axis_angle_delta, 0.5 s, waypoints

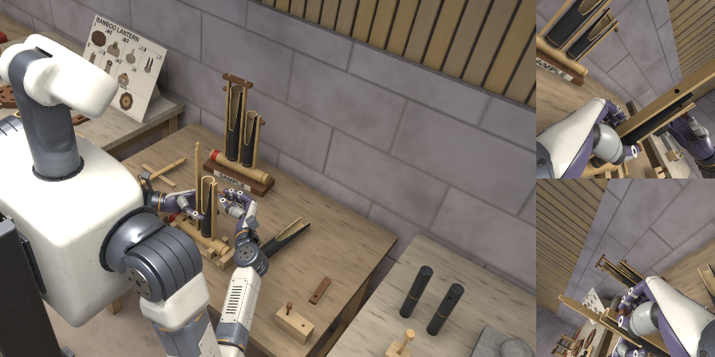R 475 -14 259, 6 100 1, 100 -6 0, 6, tips 14 35 124, 21 56 125, 4 56 125, -12 70 122, -28 71 109. L 481 53 145, -5 -100 0, -100 5 0, 33, tips 16 -19 126, 20 -66 125, 3 -67 125, -12 -84 122, -27 -86 109. Base. Camera -249 -607 1133, 64 41 -65, 61 -79 10

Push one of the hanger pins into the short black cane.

right position: 0.0 1.8 0.0; gripper: 0.0; thumb: 0.0 1.0 -0.3; index: -0.1 -0.5 -0.2; middle: 0.1 -0.7 -0.4; little: 0.0 0.0 0.0
left position: 0.0 0.0 0.0; gripper: 1.8; thumb: 0.1 -0.8 -0.1; index: 0.0 0.5 -0.1; middle: 0.0 0.5 -0.1; ring: 0.0 0.0 0.0; little: 0.0 0.0 0.0
base: 0.0 0.0 0.0
